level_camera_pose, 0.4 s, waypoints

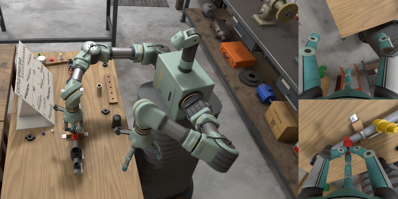R -219 1155 910, 0 100 0, 74 0 68, 7, tips 0 -11 146, 9 5 146, -11 6 146. L 81 940 648, 0 100 0, -39 0 92, 142, tips 0 82 147, 71 -41 147, -71 -41 147. Base. Camera 2154, 9 70 71, 99 -13 0
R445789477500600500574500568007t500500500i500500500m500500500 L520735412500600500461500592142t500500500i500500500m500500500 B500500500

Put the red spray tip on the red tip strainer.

R445790477500600500574500568000t500509496i489494493m510493494
